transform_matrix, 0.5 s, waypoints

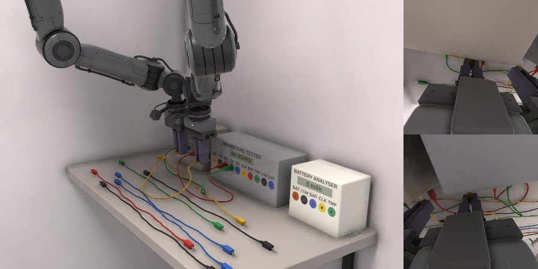R 434 38 69, 9 -2 -100, -29 -96 -1, 10. L 469 147 68, 9 -4 -100, -29 -96 1, 10. Base. Camera -576 -779 476, 75 61 -25, 63 -78 1
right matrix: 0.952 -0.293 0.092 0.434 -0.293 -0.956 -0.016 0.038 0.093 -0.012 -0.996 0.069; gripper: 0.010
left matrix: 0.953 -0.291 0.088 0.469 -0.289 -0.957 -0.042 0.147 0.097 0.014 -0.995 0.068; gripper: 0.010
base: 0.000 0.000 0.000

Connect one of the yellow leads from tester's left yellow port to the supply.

right matrix: 0.949 -0.296 0.107 0.440 -0.296 -0.955 -0.017 0.036 0.107 -0.016 -0.994 0.067; gripper: 0.000
left matrix: 0.953 -0.290 0.089 0.473 -0.288 -0.957 -0.042 0.145 0.097 0.014 -0.995 0.067; gripper: 0.000
